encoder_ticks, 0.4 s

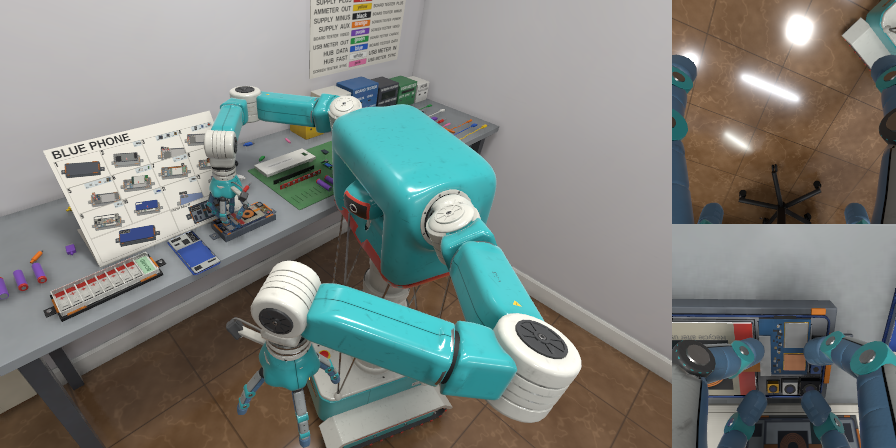R joints 78 57 -64 114 88 -92 96, 430 -194 59, 2 0 -100, 92 -39 2, 38, tips 0 -26 123, 26 0 123, 0 26 123, -25 0 123. L joints 70 89 -51 108 -78 98 -53, 423 413 155, 0 0 -100, 0 -100 0, 126, tips 0 73 123, 73 0 123, 0 -73 123, -73 0 123. Torso joints 323. Base. Camera 500 718 729, -31 -72 -62, -93 36 6
2932,2694,1315,3345,3049,1006,3137,38,0,-26,123,26,0,123,0,26,123,-25,0,123,2849,3066,1471,3273,1163,3158,1446,126,0,73,123,73,0,123,0,-73,123,-73,0,123,323,0,0,2048

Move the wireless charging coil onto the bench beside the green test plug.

2919,2732,1317,3405,3055,1015,3356,38,0,-27,123,26,0,123,0,25,123,-26,0,123,2848,3066,1470,3273,1162,3156,1446,126,0,73,123,73,0,123,0,-73,123,-73,0,123,323,0,0,2048
